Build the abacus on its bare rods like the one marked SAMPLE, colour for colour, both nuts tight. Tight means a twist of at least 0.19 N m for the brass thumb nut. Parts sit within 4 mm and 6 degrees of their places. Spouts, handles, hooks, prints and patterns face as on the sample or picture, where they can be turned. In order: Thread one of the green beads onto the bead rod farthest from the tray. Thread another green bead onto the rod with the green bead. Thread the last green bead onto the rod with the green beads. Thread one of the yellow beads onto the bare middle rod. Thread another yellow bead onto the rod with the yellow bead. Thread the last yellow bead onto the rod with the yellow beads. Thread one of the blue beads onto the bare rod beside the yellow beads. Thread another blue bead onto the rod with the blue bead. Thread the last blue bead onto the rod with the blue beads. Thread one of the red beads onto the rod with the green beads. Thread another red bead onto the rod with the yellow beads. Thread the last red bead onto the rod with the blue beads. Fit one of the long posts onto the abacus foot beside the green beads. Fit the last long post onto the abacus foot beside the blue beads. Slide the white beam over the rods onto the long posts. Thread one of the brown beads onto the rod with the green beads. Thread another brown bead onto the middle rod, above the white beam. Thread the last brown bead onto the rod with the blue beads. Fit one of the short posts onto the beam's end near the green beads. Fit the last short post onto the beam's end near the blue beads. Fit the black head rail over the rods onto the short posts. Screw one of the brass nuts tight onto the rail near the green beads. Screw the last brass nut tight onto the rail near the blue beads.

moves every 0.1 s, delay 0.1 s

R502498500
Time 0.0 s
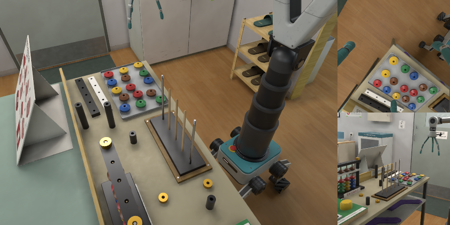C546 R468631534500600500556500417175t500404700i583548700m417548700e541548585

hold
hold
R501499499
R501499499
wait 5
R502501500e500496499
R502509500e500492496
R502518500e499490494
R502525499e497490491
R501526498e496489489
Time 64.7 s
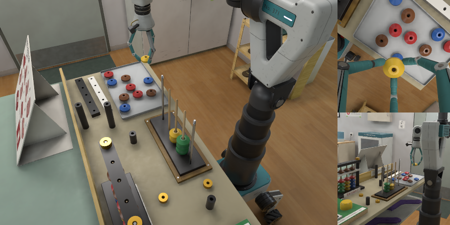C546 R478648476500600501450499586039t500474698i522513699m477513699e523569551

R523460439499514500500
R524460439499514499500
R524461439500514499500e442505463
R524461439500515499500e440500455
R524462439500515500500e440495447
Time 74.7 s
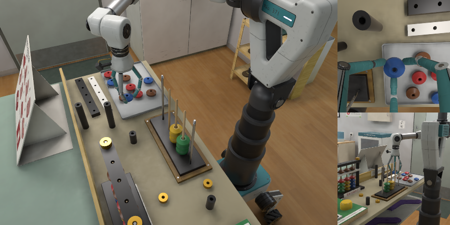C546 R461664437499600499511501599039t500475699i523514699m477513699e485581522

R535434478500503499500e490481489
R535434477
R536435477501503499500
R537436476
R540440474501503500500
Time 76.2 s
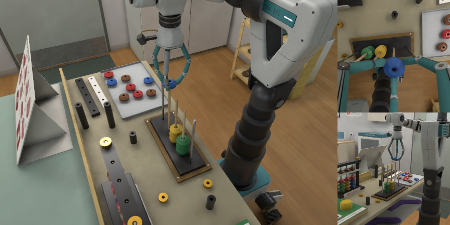C546 R502628410500600500519500598039t500475699i523513699m478514699e468570491

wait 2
R502499499
R501502498
R501507497502500500500
R500512497
R501514498i482491495m517490495
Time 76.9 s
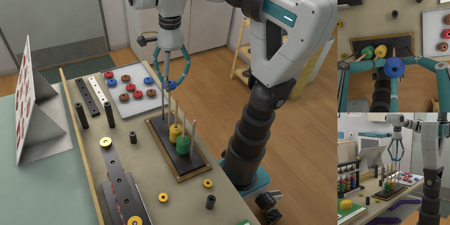C546 R502630410500600501519499598039t500475699i523513699m478514699e468571489

R501517499
R502523500
R501534499
R501546499
R501555499
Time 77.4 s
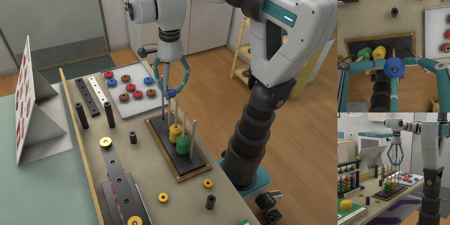C546 R501641410500600502519498598039t500475699i523514699m477514699e468577490

R501560499
R502559499e505527507
R502554499
R502545500
R501534500
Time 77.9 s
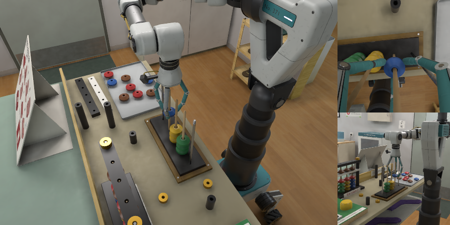C546 R501664410500600502519498598039t500476699i523514699m477514699e470587491

R501522500
R501511499
hold
hold
hold
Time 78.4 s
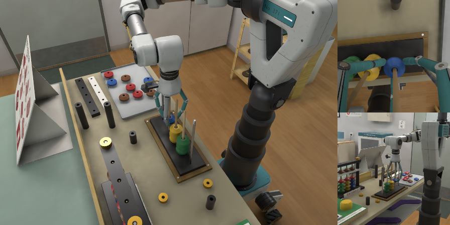C546 R501670410500600501519499598039t500476699i523514699m477514699e470590491

hold
R501498500t500506499i491495498m509494498
R501496499t500501500i500500501m500500501
R501495499t500499500i501500500m499500500
R502492499t500498500i501501500m499501500
R502482500t500498500i501501499m499501499
R502467500t500498500i502501500m498501500
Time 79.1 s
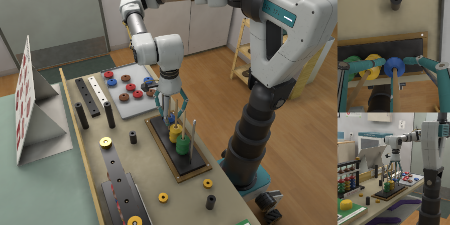C546 R501668410500600501519499598045t500473699i525515700m475515700e470589491

R501449500t500491500i507503500m493503500
R501436499t500491500i507503500m493503500
R502428499t500493500e496463499
R502425500
R501424505501501500500
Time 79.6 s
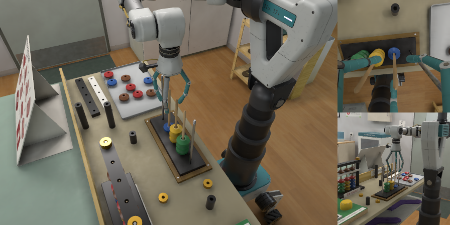C546 R501644409500600501519499598062t500463699i532519700m468519699e468578490

R498428512501504500500
R492444530500509500500
R486463548500514500500
R482483563500518500500
R480497570500520500500
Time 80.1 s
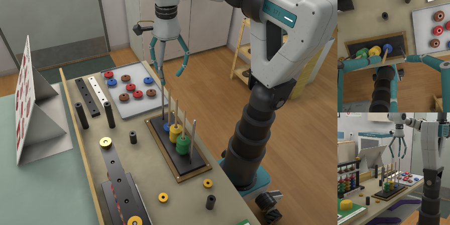C546 R497624422500600501531499595062t500463699i533519700m468519699e474569505

R481513568500521500500
R482527564501522500500
R483538560501521500500
R484544557501521501500
R484546556500521501500
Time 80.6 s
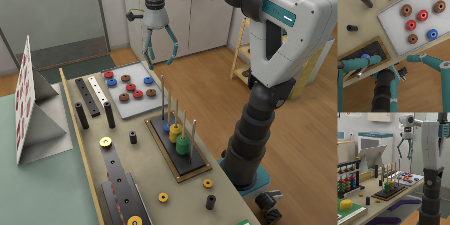C546 R489634448501600500557499582062t500463699i533519700m468519699e496572534

R485547556500521501500
R484547556500521501500
R484547556500521501500
R484547555500521501500e551493527
R484547555500521501500e545494520
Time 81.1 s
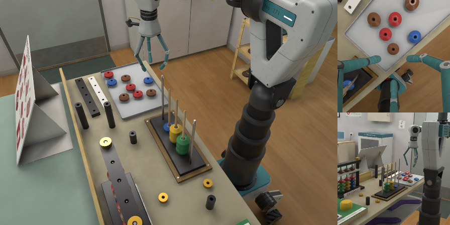C546 R482653470500600500578500562062t500463699i533519699m468519699e519571550

R485549552500519501500
R486550548500517501500
R491547535500513501500
R495540522
R498526510500504500500
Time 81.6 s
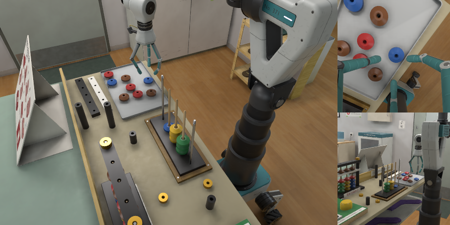C546 R477673487500600500590500544062t500463699i533519699m468519699e528569553

R500513503
R501504500
hold
hold
hold
R501511499501500501500t500504500i496498500m504498500
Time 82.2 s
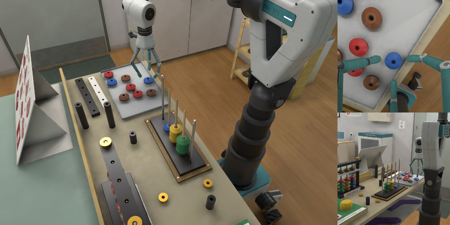C546 R477676488500600500591500542062t500463699i533519699m468519699e527570553

R501522499
R501528499t500504500i496498500m504498500
R500525499t500504500i496497500m504497500
R501516499t500504500i496497500m504497500
Rt500504500i496497500m504497500
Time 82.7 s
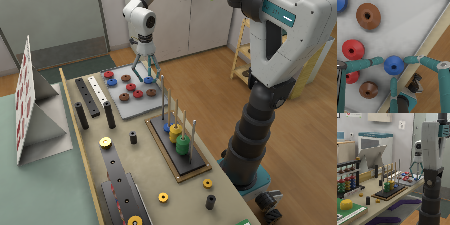C546 R476685488500600500591500542048t500470699i526515700m474515699e523571551

Rt500504500i495498500m504498500
Rt500504500i495498500m504498500
Rt500502500i496498499m505498499
Rt500507498i489494496m511494496
Rt500512496i483490494m518490494
Rt500513496i482490494
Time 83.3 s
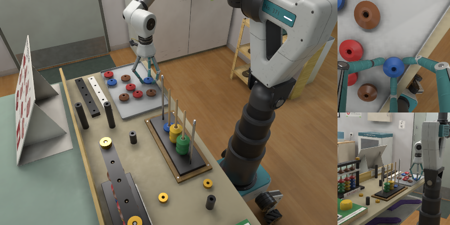C546 R476686488499600500591500542041t500473699i523513699m477513699e523571551

R502492498
R503480496500499499500m517490495
R505465489500496499500
R508452480500492499500
R511445469500488500500
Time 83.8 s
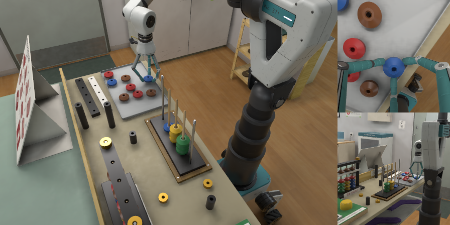C546 R477680486500600500590500544041t500473698i523513699m477513699e524570552

R514443461500485500500
R515445455500483500500
R516447452500482500500
R517448451500482500500
R517449450500482500500
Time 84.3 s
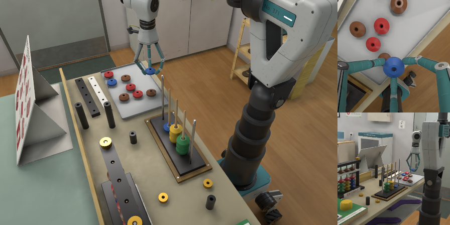C546 R482658470500600500578500562041t500473698i523513699m477513699e517571549

R518449450500482499500
R517449450500481499500e454501472
R517449450500481499500
R517449450500481500500
R518451449500481500500
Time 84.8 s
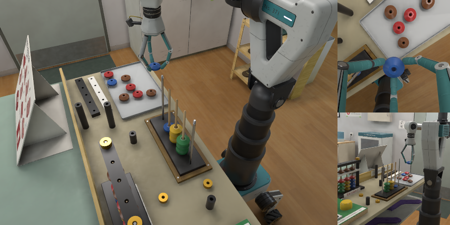C546 R488638451500600500560500580041t500473698i523513699m477513699e498572536

R518453447500481500500
R519460444500481500500e450488440
R520469439500481500500m516489495e452486434
R522484437500481500500
R523498435500481500500
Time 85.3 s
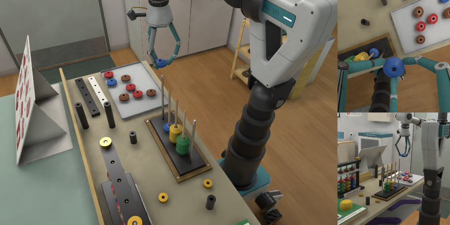C546 R495623429500600500537500593041t500473698i523513699m477513699e477567510

R520512443500484500500
R516520457500488500500
R510520474499492500500
R506513488
R503506496499498500500
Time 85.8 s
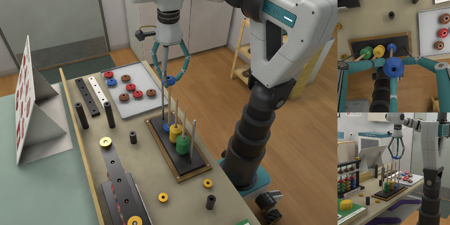C546 R501628410500600501520499598041t500473698i523513699m477513699e468570490

hold
hold
hold
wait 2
R501504499
R502509498501500500500
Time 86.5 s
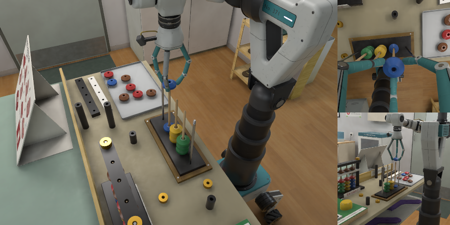C546 R501629410500600500519500598041t500473698i523513699m477513699e468570490

R502513499
R502515499
R501521499
R502529499
R501541499e503518507
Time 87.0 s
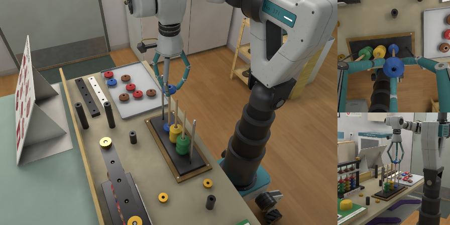C546 R501636410500600501519499598041t500473698i523513699m477513699e468574490

R501550499
R501557499
R502559499500500500500
R502557499
R502550499
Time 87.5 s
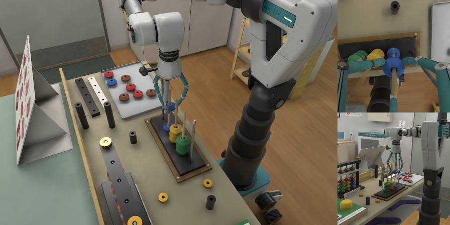C546 R501658410501600501519499598041t500474698i523514699m477513699e469584491

R501539500
R501528500
R501516500t500511498i483489495m517490495
hold
R502502499
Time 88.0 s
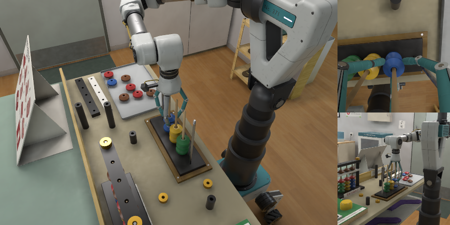C546 R501670410501600501519499598041t500473699i523513699m477513699e471590492

hold
hold
hold
R501497499t500506499i491495498m508494498
R501496499t500499500i499500500m500499500
R501495499i501500500m499500500
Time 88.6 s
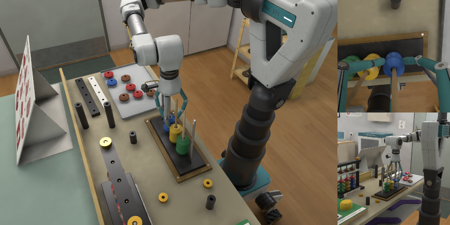C546 R501670410500600501519499598042t500473699i524514700m476514699e470590491

R501493500t500498500i501500500m499501500
R501483500t500498500i502500500m499501500
R501470500t500497500i502501500m498501500e499484503
R501453499t500492500i507505500m493504500e497475502
R502440499m493504500e496468502
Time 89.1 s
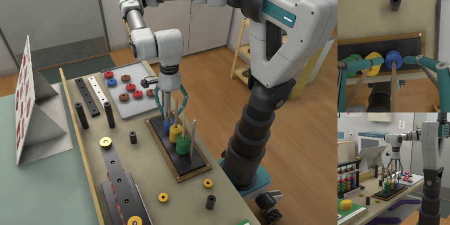C546 R501662410500600501518499598052t500467699i528516700m472516700e470586491

R502432500
R501429500
R499428503t500499501
R495430507
R485441518
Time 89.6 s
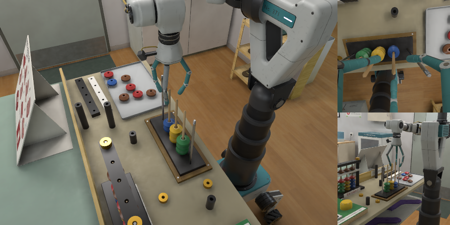C546 R501635411500600501519499598063t500462700i532519700m468519699e469573491

R475456530501499500500
R464476542
R459492548500498500500
R457508550500498500500e536506565
R457519550e538509560
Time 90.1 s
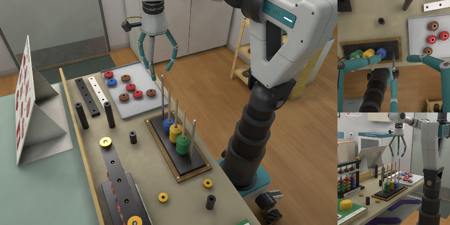C546 R487625426501600501517499599063t500462700i532519700m468519699e477570511

R458528548500498501500e539509555
R459532547e538510548
R460534546500498501500e537508543
R461535546
R461535546500498501500
